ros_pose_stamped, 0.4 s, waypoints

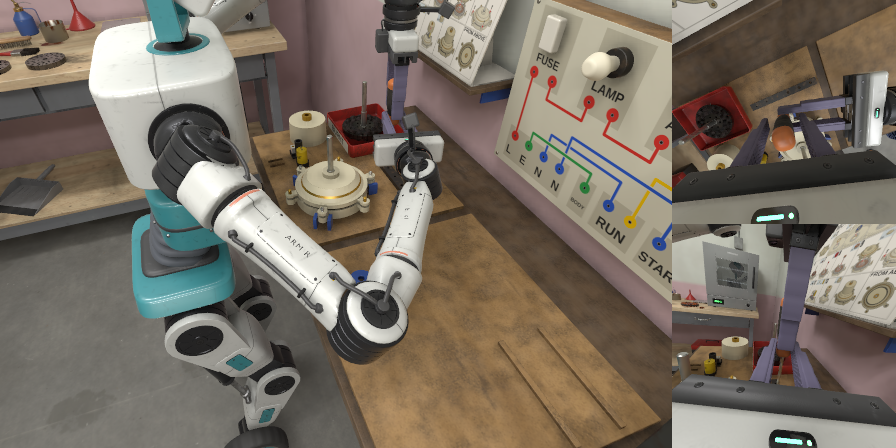R 475 -13 200, 27 96 -6, 96 -27 0, 27. L 476 -11 225, 0 0 -100, -28 -96 0, 56. Base. Camera 68 -761 649, 25 70 -67, 94 -35 -2
right_pose: {position: {x: 0.4746, y: -0.0134, z: 0.1997}, orientation: {x: -0.581, y: -0.440, z: -0.547, w: 0.411}}
right_gripper: {position: 0.0265}
left_pose: {position: {x: 0.4759, y: -0.0106, z: 0.2253}, orientation: {x: 0.990, y: -0.140, z: 0.002, w: 0.001}}
left_gripper: {position: 0.0558}
base: {forward: 0.0000, left: 0.0000, turn_left: 0.000}

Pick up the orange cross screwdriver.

right_pose: {position: {x: 0.4743, y: -0.0135, z: 0.2001}, orientation: {x: -0.581, y: -0.440, z: -0.548, w: 0.412}}
right_gripper: {position: 0.0001}
left_pose: {position: {x: 0.4755, y: -0.0111, z: 0.2254}, orientation: {x: 0.990, y: -0.140, z: 0.002, w: 0.001}}
left_gripper: {position: 0.0000}
base: {forward: -0.0001, left: 0.0000, turn_left: 0.000}
